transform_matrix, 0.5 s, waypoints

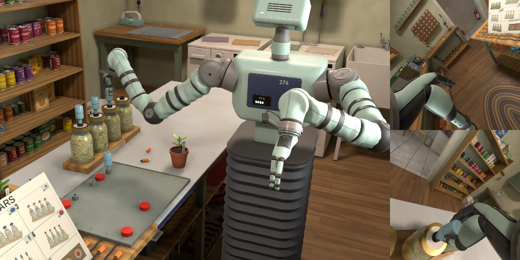R -74 -760 253, 1 -1 -100, -67 -75 0, 24, tips 13 21 104, 18 57 105, 4 58 105. L 555 111 321, 0 0 -100, -100 0 0, 81, tips 13 10 103, 18 -89 104, 3 -90 105. Base. Camera 1640 263 901, -87 -31 -39, -34 94 2
right matrix: 0.746 -0.666 0.012 -0.074 -0.665 -0.746 -0.013 -0.760 0.018 0.002 -1.000 0.253; gripper: 0.024; thumb: 0.013 0.021 0.104; index: 0.018 0.057 0.105; middle: 0.004 0.058 0.105
left matrix: 0.000 -1.000 -0.001 0.555 -1.000 0.000 0.000 0.111 0.000 0.001 -1.000 0.321; gripper: 0.081; thumb: 0.013 0.010 0.103; index: 0.018 -0.089 0.104; middle: 0.003 -0.090 0.105
base: 0.000 0.000 0.000

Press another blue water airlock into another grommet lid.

right matrix: 0.747 -0.665 0.014 -0.074 -0.665 -0.747 -0.004 -0.761 0.013 -0.006 -1.000 0.255; gripper: 0.008; thumb: 0.015 0.048 0.094; index: 0.017 0.040 0.099; middle: 0.003 0.048 0.102
left matrix: 0.000 -1.000 0.001 0.554 -1.000 0.000 0.002 0.109 -0.002 -0.001 -1.000 0.322
